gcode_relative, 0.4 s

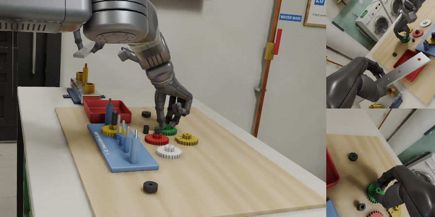R 586 76 33, 0 0 -100, 87 49 0, 10, tips 15 33 124, 24 58 125, 6 57 125, -10 40 64, -21 40 58. L 424 322 182, 0 0 -100, -94 35 0, 23, tips 15 -27 124, 24 -65 125, 6 -65 125, -10 -43 56, -22 -42 51. Base. Camera 194 -827 355, 37 89 -28, 93 -36 10

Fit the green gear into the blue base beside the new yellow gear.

T1 G91 G1 X-0.2 Y0.0 Z22.0 A0.0 B0.0 C0.0 S0.0
T1 M100 (thumb) 0.4 1.5 -0.4
T1 M100 (middle) 0.0 -0.9 -0.4
T1 M100 (ring) 0.1 -0.1 -3.2
T1 M100 (little) 0.7 1.1 -1.4
T2 G91 G1 X0.4 Y0.1 Z-0.2 A0.0 B0.0 C0.0 S7.6
